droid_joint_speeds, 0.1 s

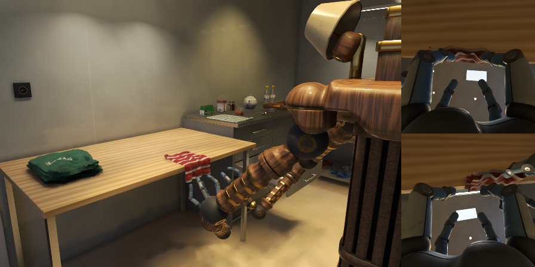R joints 42 53 -132 82 -92 -92 86, 708 -113 711, 75 20 63, -57 69 45, 83, tips 0 -52 179, 51 0 179, 0 51 179, -51 0 179. L joints 24 47 -119 63 -90 -98 89, 745 42 706, 69 -11 72, 57 70 -43, 89, tips 0 55 180, 54 0 179, 0 -54 179, -54 0 179. Torso joints 125. Base. Camera -276 1099 1319, 68 -70 -22, -72 -69 0

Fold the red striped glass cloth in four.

[-0.02, -0.08, 0.10, -0.18, -0.14, 0.01, 0.09, 0.55, 0.000, 0.000, 0.000, 0.000, 0.000, 0.000, 0.000, 0.000, 0.000, 0.000, 0.000, 0.000, -0.37, -0.02, 0.27, -0.61, 0.07, -0.03, 0.32, 0.49, 0.000, 0.000, 0.000, 0.000, 0.000, 0.000, 0.000, 0.000, 0.000, 0.000, 0.000, 0.000, 0.006, 0.000, 0.000, 0.00]
